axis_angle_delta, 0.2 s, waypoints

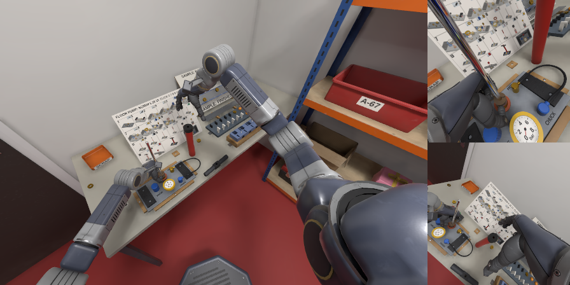R 604 -95 1128, 0 0 -100, 80 60 0, 96, tips 15 -13 123, 24 106 124, 6 107 125, -10 40 66, -21 39 60. L 586 94 808, 1 -34 -94, -100 -4 0, 24, tips 17 -20 107, 17 -74 108, 6 -44 75, -10 -40 66, -22 -39 60. Base. Camera 110 -25 1498, 64 -21 -74, -31 -95 0

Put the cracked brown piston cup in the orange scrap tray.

right position: 0.0 0.0 0.0; thumb: 0.0 0.0 0.0; index: 0.0 0.0 0.0; middle: 0.0 0.0 0.0; ring: 0.0 0.0 0.0; little: 0.1 0.0 0.0
left position: 0.0 -0.2 -0.5; rotation: -0.53 -0.71 0.46 0.1; gripper: 2.4; thumb: 0.0 0.0 0.0; index: 0.0 0.0 0.0; middle: 0.0 0.0 -0.1; ring: 0.0 0.0 -0.1; little: 0.0 0.0 0.0
base: 0.0 0.0 0.0
